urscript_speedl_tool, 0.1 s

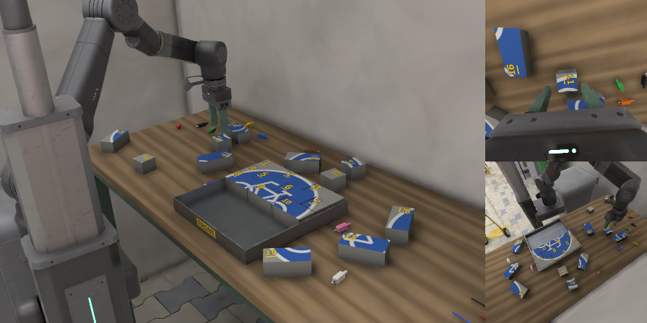R -118 620 1561, 1 100 -1, -46 1 89, 60. Camera 1555, -3 43 90, 100 7 0

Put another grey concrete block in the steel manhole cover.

speedl(in_tool([0.000, 0.000, 0.000, 0.00, 0.00, 0.00]), a=5)
rq_move(115)
